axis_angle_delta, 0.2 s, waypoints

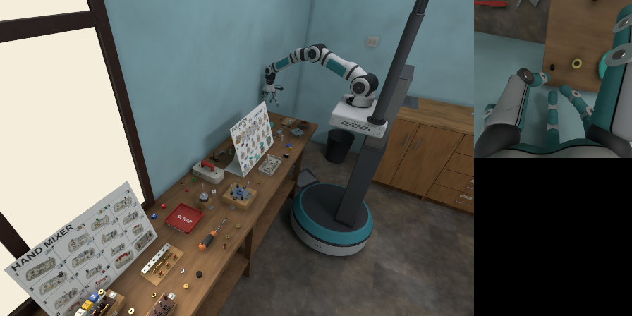R 727 -207 98, 0 0 -100, 68 73 0, 25, tips 0 -21 147, 113 -36 129, 12 17 146, -12 17 147, -112 -36 129. Base. Camera -40 1562 958, 41 -69 -60, -85 -52 2

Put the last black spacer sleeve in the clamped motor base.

position: 0.0 -0.1 -1.0; rotation: -0.55 -0.83 0.03 0.1; gripper: 2.5; index: 0.0 0.0 0.0; middle: 0.0 0.0 0.0; ring: 0.0 0.0 0.0; little: 0.0 0.0 0.0
base: 0.0 0.0 0.0
